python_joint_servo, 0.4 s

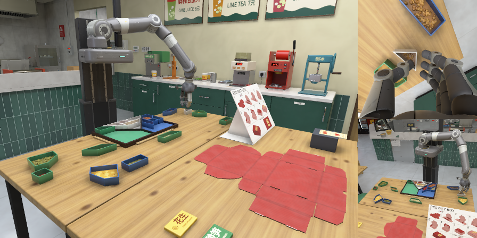R joints -99 74 -31 83 46 48 -135, 163 592 69, -9 2 -100, -94 32 9, 16, tips 0 -21 176, 30 19 178, 0 19 178, -30 19 178. Torso joints 978. Base. Camera 1525 -423 448, -79 55 -28, 56 83 2
arm.servo_j([-1.731, 1.291, -0.542, 1.442, 0.810, 0.842, -2.355])
arm.gripper.move(0.016)
arm.move_thumb(0.000, -0.021, 0.176)
arm.move_index(0.030, 0.019, 0.178)
arm.move_middle(0.000, 0.019, 0.178)
arm.move_ring(-0.030, 0.019, 0.178)
torso.move(0.978)
base.move(0.000, 0.000, 0.000)

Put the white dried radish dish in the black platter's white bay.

arm.servo_j([-1.726, 1.297, -0.534, 1.440, 0.819, 0.831, -2.359])
